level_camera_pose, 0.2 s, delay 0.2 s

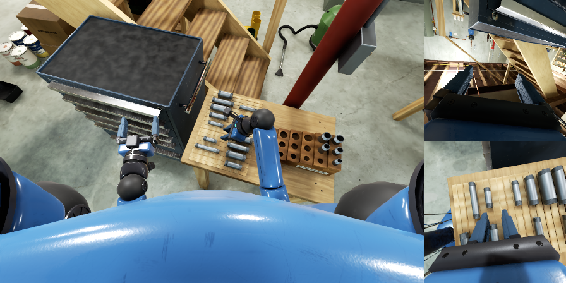R 59 688 343, -46 86 20, 29 -7 95, 30. L -244 522 308, -9 5 99, -100 0 -9, 94. Base. Head 0 66. Camera 1601, 0 91 41, 100 0 0
R515672336454586520529493595030 L439631327491505599400500491094 B500500500 E500500

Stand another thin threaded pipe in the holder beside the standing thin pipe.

R507671334443580518530500595030
